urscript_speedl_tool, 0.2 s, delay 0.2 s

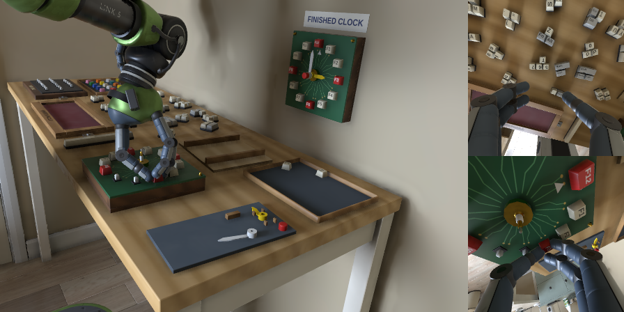R -119 259 565, 33 87 -38, 94 -25 25, 2, tips 0 -10 145, 12 14 147, -12 4 144. L -268 174 1045, 1 100 0, 77 -1 -64, 50, tips 0 34 145, 12 -34 146, -12 -33 147. Base. Camera 1129, 2 37 93, 100 -6 0

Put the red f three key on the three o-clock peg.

speedl(in_tool([-0.018, 0.012, -0.037, -0.01, 0.02, -0.01]), a=5) # right
rq_move(255) # right
set_thumb([0.000, -0.035, 0.012]) # right
set_index([0.000, 0.063, 0.023]) # right
set_middle([0.000, 0.010, 0.002]) # right
speedl(in_tool([0.000, 0.000, 0.000, 0.00, 0.00, 0.00]), a=5) # left
rq_move(154) # left
set_thumb([0.000, 0.000, 0.000]) # left
set_index([0.000, 0.000, 0.000]) # left
set_middle([0.000, 0.000, 0.000]) # left
set_base([0.000, 0.000, 0.00])
